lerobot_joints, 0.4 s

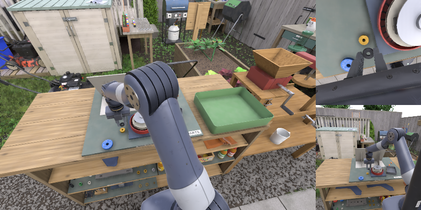R joints -26 42 75 0 63 27, 514 225 102, 0 0 -100, -1 -100 0, 25. Torso joints 531. Base. Camera 21 137 690, 70 -15 -70, -22 -98 0
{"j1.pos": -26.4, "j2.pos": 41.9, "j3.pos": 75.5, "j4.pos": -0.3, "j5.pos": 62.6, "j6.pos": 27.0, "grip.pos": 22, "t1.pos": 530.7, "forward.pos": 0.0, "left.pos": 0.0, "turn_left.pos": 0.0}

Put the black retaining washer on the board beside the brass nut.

{"j1.pos": -31.8, "j2.pos": 48.3, "j3.pos": 75.0, "j4.pos": 0.0, "j5.pos": 56.4, "j6.pos": 32.3, "grip.pos": 0, "t1.pos": 530.7, "forward.pos": 0.0, "left.pos": -0.2, "turn_left.pos": 0.0}
